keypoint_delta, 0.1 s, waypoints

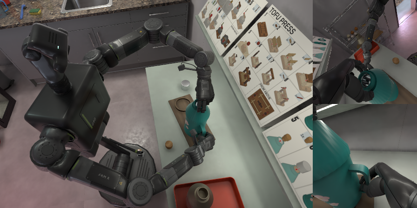R 190 954 454, -12 71 70, 98 0 17, 0, tips 14 41 123, 24 49 125, 6 49 125, -10 41 61, -22 40 55. L 160 759 527, 0 100 1, -3 -1 100, 63, tips 15 -8 124, 24 -85 125, 6 -86 125, -10 -40 66, -21 -39 59. Base. Camera 1849, -5 82 58, 100 7 0

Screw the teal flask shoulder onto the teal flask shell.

R500500499t500503499i500499499m500499499r500500501l500499501 L500498500456502489546500507t500500500i500500500m500500500r500500499l501500500 B501499500
